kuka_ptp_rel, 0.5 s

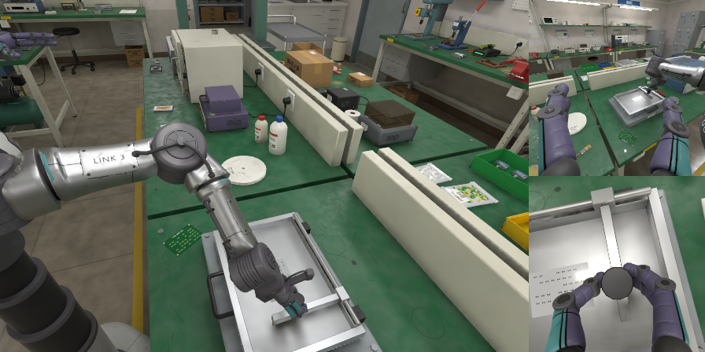R joints 91 29 -56 89 130 -48 -1, 220 -564 123, 33 -42 -84, -79 -62 0, 17, tips 0 -14 95, 8 11 96, -8 16 97. L joints 146 76 56 128 -7 -26 25, 287 98 494, 30 -95 -7, -95 -29 -9, 83, tips 0 50 96, 8 -49 97, -8 -49 97. Torso joints 404. Camera -72 -609 657, 72 32 -62, 44 -90 4

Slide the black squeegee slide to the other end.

R: PTP_REL {A1 -0.05, A2 -0.04, A3 0.14, A4 -0.30, A5 -0.13, A6 0.47, A7 0.44}
R: GRIP(20.7)
R: SET_thumb({thumb_x 0.0, thumb_y -20.0, thumb_z 8.9})
R: SET_index({index_x 0.0, index_y 13.7, index_z 5.5})
R: SET_middle({middle_x 0.0, middle_y 17.9, middle_z 6.9})
L: PTP_REL {A1 -0.14, A2 -0.15, A3 0.04, A4 -0.12, A5 0.11, A6 0.05, A7 -0.13}
